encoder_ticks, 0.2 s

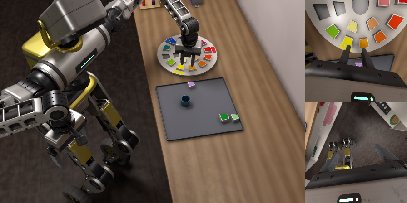R joints -5 113 35 127 -54 97 -132, 279 -291 292, 0 0 -100, 0 -100 0, 110. L joints 34 94 -47 120 -94 77 137, 313 410 65, -1 1 -100, 94 34 0, 34. Torso joints 373. Base. Camera 779 -609 1172, -34 52 -78, 85 52 -3
1995,3336,2445,3496,1438,3155,546,110,2435,3123,1508,3414,983,2925,3609,34,373,0,0,2048

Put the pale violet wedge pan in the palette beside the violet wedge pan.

1995,3334,2444,3498,1437,3154,547,110,2483,2963,1532,3389,909,3045,3856,34,374,0,0,2048
